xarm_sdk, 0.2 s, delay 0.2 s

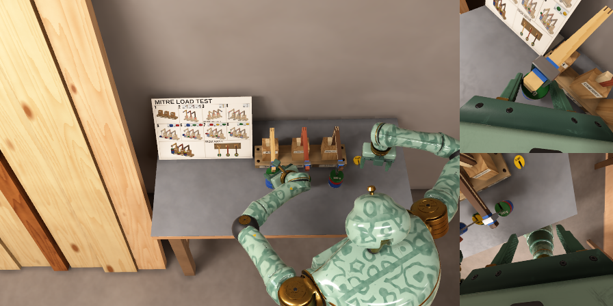R 332 -303 313, -6 -1 -100, -63 -77 5, 78. L 561 -13 174, 71 7 -70, 8 -100 -1, 55. Base. Camera -175 514 1961, 44 -21 -87, -50 -87 -5
right.set_servo_cartesian([332.0, -303.5, 313.3, 177.3, 2.5, -39.5])
right.set_gripper_position(602)
left.set_servo_cartesian([561.5, -13.0, 174.2, -179.3, -45.2, 4.3])
left.set_gripper_position(426)
base.move(0.0, 0.0, 0.0)

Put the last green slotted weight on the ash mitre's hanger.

right.set_servo_cartesian([331.8, -303.4, 313.4, 177.2, 2.5, -39.5])
left.set_servo_cartesian([564.6, -14.3, 169.1, -179.3, -45.4, 4.3])
left.set_gripper_position(347)
